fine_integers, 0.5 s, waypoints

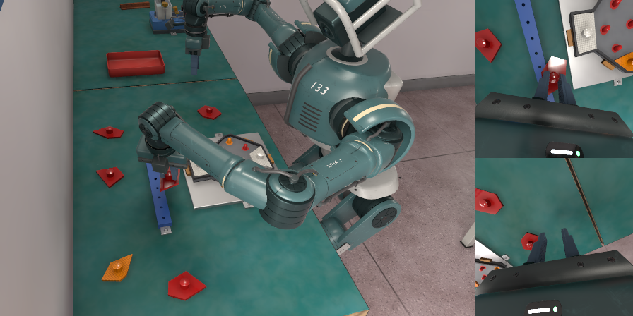R 329 -383 108, -1 0 -100, -34 -94 0, 30. L 489 80 82, -13 -28 -95, -91 42 0, 18. Base. Camera 588 813 762, -26 -72 -64, -96 28 8
32856,-38271,10795,30933,-5345,-84,3035,48870,7967,8208,15516,-24173,2424,1847,0,0,0

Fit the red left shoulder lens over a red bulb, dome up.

32833,-38271,10811,30928,-5346,-92,3035,37924,5904,8078,6271,-27702,784,33,4,0,1
